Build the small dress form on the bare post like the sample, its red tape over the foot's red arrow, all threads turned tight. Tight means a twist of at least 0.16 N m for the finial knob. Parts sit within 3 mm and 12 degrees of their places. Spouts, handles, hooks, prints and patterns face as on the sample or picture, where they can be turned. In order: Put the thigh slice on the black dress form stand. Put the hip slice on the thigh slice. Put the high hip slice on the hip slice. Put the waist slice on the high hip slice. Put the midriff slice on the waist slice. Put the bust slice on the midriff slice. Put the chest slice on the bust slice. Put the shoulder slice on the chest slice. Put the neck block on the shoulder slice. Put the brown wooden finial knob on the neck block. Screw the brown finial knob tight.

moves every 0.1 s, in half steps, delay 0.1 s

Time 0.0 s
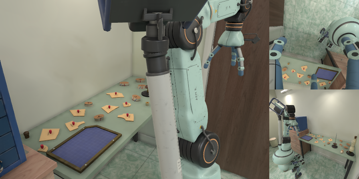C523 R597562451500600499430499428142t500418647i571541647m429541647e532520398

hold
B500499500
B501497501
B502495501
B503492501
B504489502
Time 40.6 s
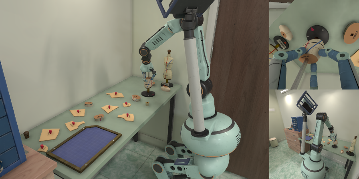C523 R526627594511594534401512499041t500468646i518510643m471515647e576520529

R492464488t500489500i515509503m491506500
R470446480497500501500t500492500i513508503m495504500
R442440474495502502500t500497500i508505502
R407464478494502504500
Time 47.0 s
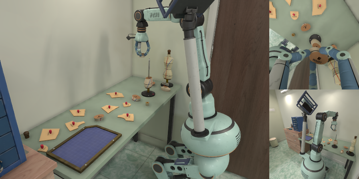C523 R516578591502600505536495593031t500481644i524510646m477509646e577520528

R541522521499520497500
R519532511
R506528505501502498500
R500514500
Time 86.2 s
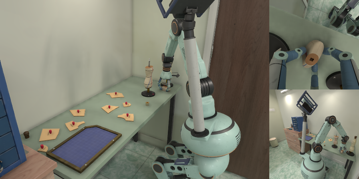C523 R563655616501600500434500425046t500469647i525516646m474517646e571530557

R500498500
R500482500
R500462500i494491497m506491497
R496430498500506500500
R491406496500516500500
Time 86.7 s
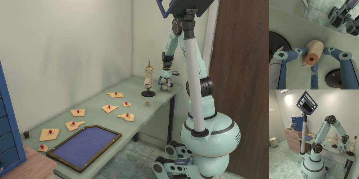C523 R563651616501600500434500425046t500468647i525516646m474516646e571529554

R482388492500530500500
R473384488500544500500m505492498
R466380487500554500500
R464382483499558502500
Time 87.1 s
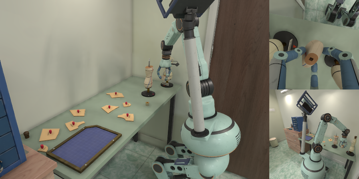C523 R559625614501600500416501445046t500468647i526515646m474516646e575522537

R460384482499562502500i495492498
R456386480497566501500
R454390481498566499500
R450394480500562500500
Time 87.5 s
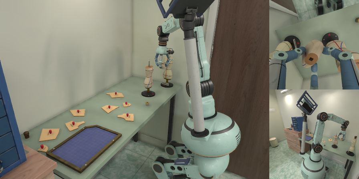C523 R551603611501600501401501484046t500468647i526515646m474516646e577520530

R444398474499560502500i496491498m504491498
R436406471499558502500
R427424467500552500500
R425450466498544499500
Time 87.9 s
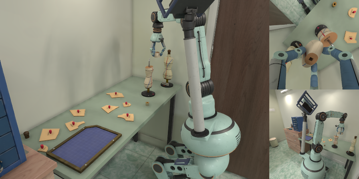C523 R539580606501600501404501529046t500467647i526515646m473515646e578520527

R443496476497532501500
R468536488499520502500
R487544494499510502500
R496532498
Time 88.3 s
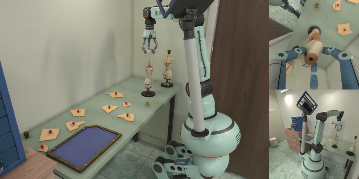C523 R527578600502600501414501552046t500467647i526515646m473515646e577520529

R498516499
hold
R500500500
hold
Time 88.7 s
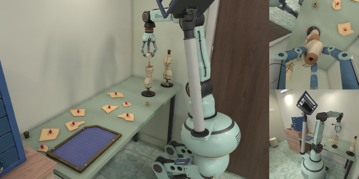C523 R527582600501600501415501553046t500467647i526515646m473515646e577520529

hold
R499506502
R499510502
R497512501499500497500
R497510501
